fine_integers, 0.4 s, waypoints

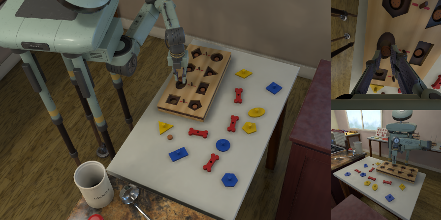R 485 19 94, 0 0 -100, 100 6 0, 21. Base. Camera 850 -1255 1501, -22 59 -78, 97 22 -10
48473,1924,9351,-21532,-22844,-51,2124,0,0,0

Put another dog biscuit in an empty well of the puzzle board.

48482,1935,7658,-21542,-22850,-55,1574,-9,7,1
